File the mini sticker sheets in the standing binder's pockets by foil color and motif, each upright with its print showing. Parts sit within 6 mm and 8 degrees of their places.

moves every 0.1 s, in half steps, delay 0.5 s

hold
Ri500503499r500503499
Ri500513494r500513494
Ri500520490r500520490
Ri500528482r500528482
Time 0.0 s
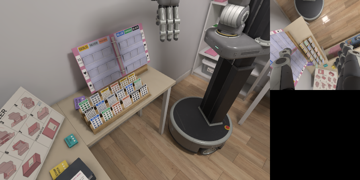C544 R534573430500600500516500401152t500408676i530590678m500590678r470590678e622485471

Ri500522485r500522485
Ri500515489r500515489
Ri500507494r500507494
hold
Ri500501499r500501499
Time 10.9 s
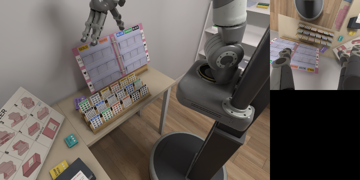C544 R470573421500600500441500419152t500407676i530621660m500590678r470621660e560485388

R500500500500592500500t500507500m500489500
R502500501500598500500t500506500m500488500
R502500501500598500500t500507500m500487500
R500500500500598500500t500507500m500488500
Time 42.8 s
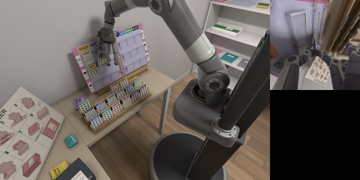C544 R446628463466592482569511429000t500488676i530605671m500508678r470606671e527534402

R502506497526500523500
R497506505526500523500
R495506507522500520500
R497504505520500516500
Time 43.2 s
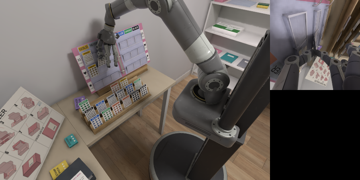C544 R445631464464592483569514429000t500489675i530605671m500508678r470606671e526534402

R499502502514500512500
R500502500507500507500
R501502503
hold
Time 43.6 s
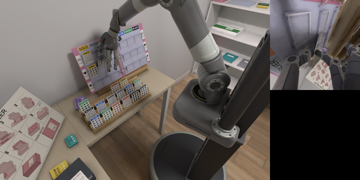C544 R445632464449586499565538434000t500488676i530605671m500508678r470606671e534528397

hold
hold
hold
Rt500502499m500497499
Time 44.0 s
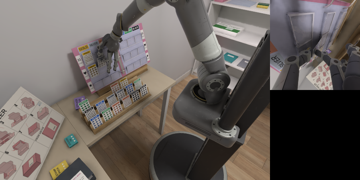C544 R444633465443582507562548438000t500487676i530605671m500509678r470606671e539525396

Rt500499500m500499500
R501498498t500498500m500502500
Rt500497500m500503500
R500500500t500497500m500504500
Rt500495500i500506497m500506500r500505497
Rt500497499i500512492r500512492
Ri500514491r500514490
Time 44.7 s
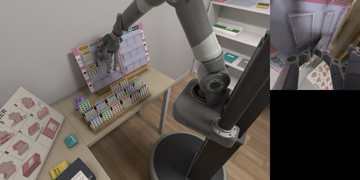C544 R444633465443582507562548438000t500486676i530605671m500509678r470606671e539525396

Ri500513491r500512490
Ri500509493r500508493
Rr500505496
R501498498i500503497r500504497
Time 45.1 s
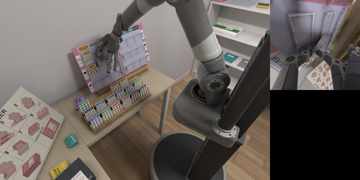C544 R444633465443582507562548438007t500483677i530606670m500513678r470606670e539525396

hold
R501500498
R501490498t500501500i500503497
R501474498i500504496
